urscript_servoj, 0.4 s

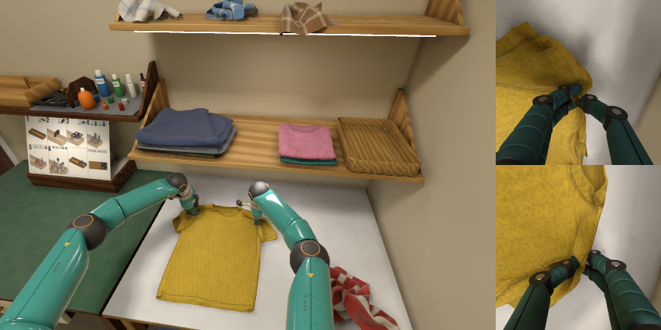R joints 108 34 -78 46 -100 65 -143, 748 -111 803, 35 5 -93, 94 0 35, 0, tips 0 -4 146, 12 6 148, -12 4 147. L joints 109 40 -82 51 -96 62 37, 752 151 816, 37 -5 -93, 93 1 37, 0, tips 0 4 146, 12 -3 148, -12 -4 147. Torso joints 385. Base. Camera 47 -175 1601, 79 11 -60, 14 -99 -1
servoj([1.8806, 0.5957, -1.3604, 0.8027, -1.7377, 1.1297, -2.4905]) # right
rq_move(255) # right
set_thumb([0.000, -0.004, 0.146]) # right
set_index([0.012, 0.006, 0.148]) # right
set_middle([-0.012, 0.004, 0.147]) # right
servoj([1.8989, 0.7067, -1.4273, 0.8830, -1.6734, 1.0905, 0.6394]) # left
rq_move(255) # left
set_thumb([0.000, 0.004, 0.146]) # left
set_index([0.012, -0.003, 0.148]) # left
set_middle([-0.012, -0.004, 0.147]) # left
set_torso([0.385])
set_base([0.000, 0.000, 0.0000])

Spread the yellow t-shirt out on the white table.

servoj([1.8829, 0.5762, -1.3563, 0.7563, -1.7308, 1.1275, -2.5199]) # right
set_thumb([0.000, -0.011, 0.143]) # right
set_index([0.012, 0.013, 0.145]) # right
set_middle([-0.012, 0.014, 0.146]) # right
servoj([1.9003, 0.6871, -1.4231, 0.8424, -1.6675, 1.0906, 0.6156]) # left
set_thumb([0.000, 0.011, 0.144]) # left
set_index([0.012, -0.013, 0.146]) # left
set_middle([-0.012, -0.014, 0.146]) # left
